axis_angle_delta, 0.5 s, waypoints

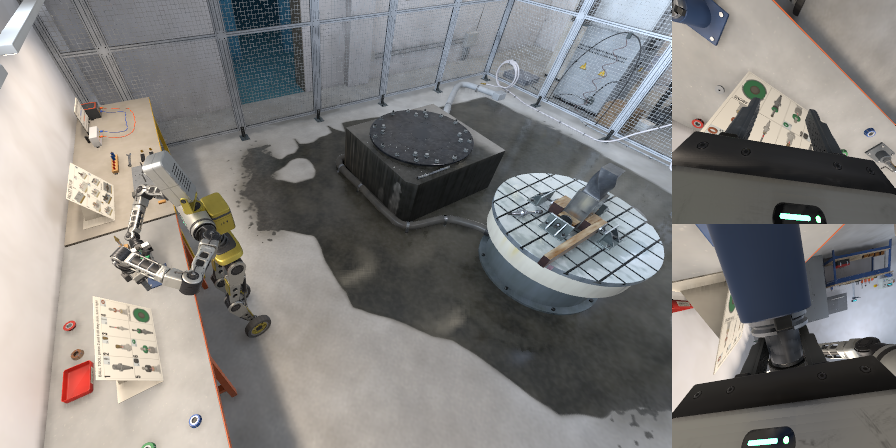R 366 -48 147, -8 97 -21, -100 -9 0, 40. L 386 258 344, 1 -1 -100, -26 97 -1, 65. Base. Camera 161 1389 1570, -42 -54 -73, -80 60 1

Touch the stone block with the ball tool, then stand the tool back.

right position: -0.1 0.0 3.0; gripper: 0.0
left position: 0.1 -0.2 0.4; rotation: -0.11 0.20 0.97 17.0; gripper: 10.2
base: 0.0 0.0 0.0
